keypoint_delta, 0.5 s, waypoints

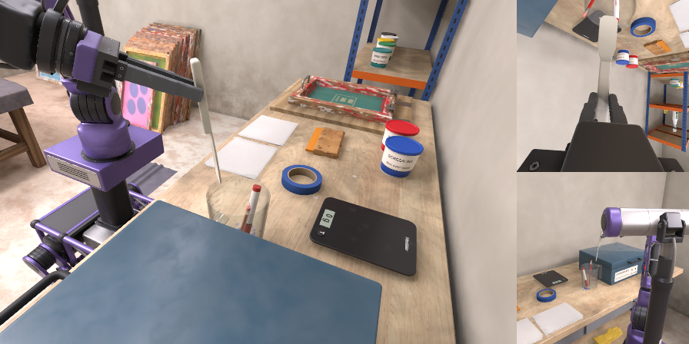R -85 144 405, 87 39 30, -33 0 95, 19. Camera 493, 3 57 82, 100 -5 0

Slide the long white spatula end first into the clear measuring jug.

R510622506495500518507500483
